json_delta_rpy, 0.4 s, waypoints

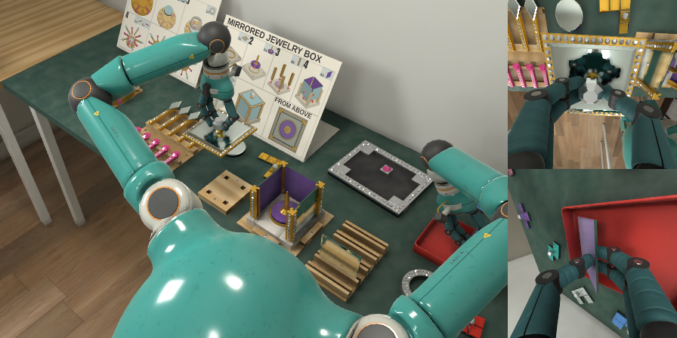R 584 -233 842, -1 -59 -81, 0 81 -59, 0, tips 0 -6 144, 12 9 146, -12 9 146. L 397 387 994, 0 0 -100, -1 -100 0, 22, tips 0 19 144, 12 -19 146, -12 -20 146. Base. Camera -300 -313 1798, 54 46 -70, 64 -77 0

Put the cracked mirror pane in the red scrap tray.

{"right": {"position": {"x": 0.0, "y": 6.0, "z": -14.4}, "rotation": {"roll": -0.7, "pitch": 0.2, "yaw": 0.0}, "grip": 0.02, "thumb": {"thumb_x": 0.0, "thumb_y": -3.7, "thumb_z": 0.2}, "index": {"index_x": 0.0, "index_y": 3.3, "index_z": -0.3}, "middle": {"middle_x": 0.0, "middle_y": 2.4, "middle_z": -0.3}}, "left": {"position": {"x": 0.0, "y": -0.2, "z": 0.8}, "grip": 0.06, "thumb": {"thumb_x": 0.0, "thumb_y": -29.1, "thumb_z": -14.1}, "index": {"index_x": 0.0, "index_y": 24.0, "index_z": -10.0}, "middle": {"middle_x": 0.0, "middle_y": 25.9, "middle_z": -11.0}}, "base": {"forward": -0.2, "left": 0.1, "turn_left": 0.0}}
